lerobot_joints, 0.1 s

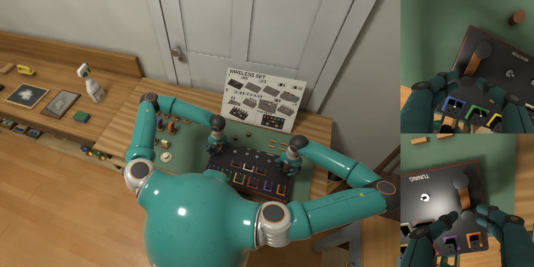R joints 85 82 -81 124 -91 74 -22, 378 -273 102, 0 0 -100, -12 -99 0, 31, tips 0 -25 145, 12 24 146, -12 23 147. L joints 99 47 -86 115 -90 77 21, 375 62 104, -1 0 -100, 37 -93 -1, 32, tips 0 25 146, 12 -23 147, -12 -24 147. Torso joints 470. Base. Camera -171 -143 1118, 50 27 -82, 36 -93 -8
{"right_j1.pos": 84.9, "right_j2.pos": 82.4, "right_j3.pos": -81.2, "right_j4.pos": 124.2, "right_j5.pos": -90.6, "right_j6.pos": 74.1, "right_j7.pos": -22.4, "right_grip.pos": 25, "right_thumb_x.pos": 0.0, "right_thumb_y.pos": -24.7, "right_thumb_z.pos": 145.4, "right_index_x.pos": 11.5, "right_index_y.pos": 24.2, "right_index_z.pos": 146.2, "right_middle_x.pos": -11.5, "right_middle_y.pos": 23.4, "right_middle_z.pos": 146.6, "left_j1.pos": 98.6, "left_j2.pos": 46.7, "left_j3.pos": -86.1, "left_j4.pos": 115.4, "left_j5.pos": -89.8, "left_j6.pos": 76.8, "left_j7.pos": 20.9, "left_grip.pos": 25, "left_thumb_x.pos": 0.0, "left_thumb_y.pos": 25.3, "left_thumb_z.pos": 145.7, "left_index_x.pos": 11.5, "left_index_y.pos": -23.5, "left_index_z.pos": 146.8, "left_middle_x.pos": -11.5, "left_middle_y.pos": -23.5, "left_middle_z.pos": 146.7, "t1.pos": 470.1, "forward.pos": 0.0, "left.pos": 0.0, "turn_left.pos": 0.0}

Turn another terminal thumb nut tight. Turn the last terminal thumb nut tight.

{"right_j1.pos": 84.4, "right_j2.pos": 82.0, "right_j3.pos": -80.9, "right_j4.pos": 123.8, "right_j5.pos": -90.6, "right_j6.pos": 74.5, "right_j7.pos": -49.5, "right_grip.pos": 25, "right_thumb_x.pos": 0.0, "right_thumb_y.pos": -24.5, "right_thumb_z.pos": 145.4, "right_index_x.pos": 11.5, "right_index_y.pos": 24.3, "right_index_z.pos": 146.1, "right_middle_x.pos": -11.5, "right_middle_y.pos": 23.3, "right_middle_z.pos": 146.5, "left_j1.pos": 98.6, "left_j2.pos": 46.7, "left_j3.pos": -86.5, "left_j4.pos": 115.6, "left_j5.pos": -90.3, "left_j6.pos": 76.2, "left_j7.pos": 48.3, "left_grip.pos": 25, "left_thumb_x.pos": 0.0, "left_thumb_y.pos": 25.4, "left_thumb_z.pos": 145.7, "left_index_x.pos": 11.5, "left_index_y.pos": -23.4, "left_index_z.pos": 146.7, "left_middle_x.pos": -11.5, "left_middle_y.pos": -23.4, "left_middle_z.pos": 146.7, "t1.pos": 471.0, "forward.pos": 0.0, "left.pos": -0.1, "turn_left.pos": 0.0}
